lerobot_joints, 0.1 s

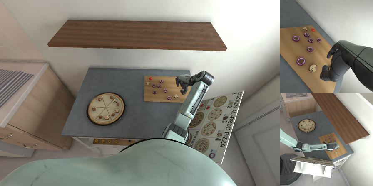R joints 8 32 81 27 -88 -43, 728 15 58, -1 0 -100, 76 65 -1, 20, tips 22 29 128, 23 83 130, 8 52 89, -13 49 79. Torso joints 661. Base. Head 26 54. Camera 96 32 772, 53 26 -81, 44 -90 0
{"j1.pos": 8.1, "j2.pos": 31.9, "j3.pos": 81.1, "j4.pos": 26.9, "j5.pos": -87.5, "j6.pos": -43.3, "grip.pos": 17, "thumb_x.pos": 22.1, "thumb_y.pos": 28.8, "thumb_z.pos": 128.5, "index_x.pos": 22.9, "index_y.pos": 83.3, "index_z.pos": 130.3, "middle_x.pos": 8.2, "middle_y.pos": 52.4, "middle_z.pos": 89.4, "ring_x.pos": -13.4, "ring_y.pos": 48.6, "ring_z.pos": 79.5, "t1.pos": 660.5, "forward.pos": 0.0, "left.pos": 0.0, "turn_left.pos": 0.0, "pan.pos": 26.1, "tilt.pos": 53.7}

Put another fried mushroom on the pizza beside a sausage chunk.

{"j1.pos": 9.7, "j2.pos": 35.5, "j3.pos": 74.0, "j4.pos": 26.1, "j5.pos": -83.0, "j6.pos": -43.7, "grip.pos": 17, "thumb_x.pos": 22.1, "thumb_y.pos": 29.3, "thumb_z.pos": 128.5, "index_x.pos": 22.9, "index_y.pos": 83.4, "index_z.pos": 130.3, "middle_x.pos": 8.2, "middle_y.pos": 52.5, "middle_z.pos": 89.5, "ring_x.pos": -13.4, "ring_y.pos": 48.6, "ring_z.pos": 79.6, "t1.pos": 660.5, "forward.pos": 0.1, "left.pos": 0.0, "turn_left.pos": 0.0, "pan.pos": 26.0, "tilt.pos": 53.7}
